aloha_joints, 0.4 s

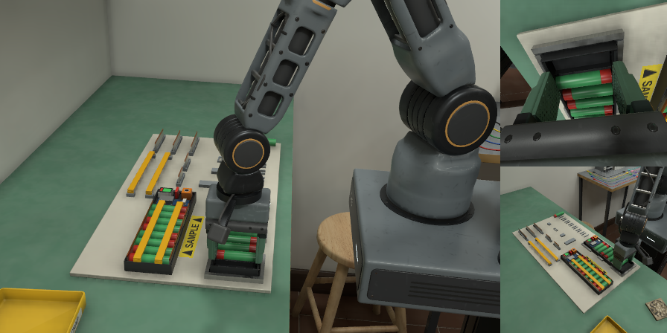R joints -23 26 130 -1 24 -68, 373 128 42, 0 -1 -100, 100 4 0, 64. Torso joints 515. Base. Camera 291 849 559, 8 -89 -45, -99 -11 5
[-0.393, 0.456, 2.274, -0.022, 0.411, -1.195, 0.68, 0.515, 0.000, 0.000, 0.000]

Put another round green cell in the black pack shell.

[-0.388, 0.456, 2.274, 0.000, 0.410, -1.219, 0.84, 0.515, 0.000, 0.000, 0.000]
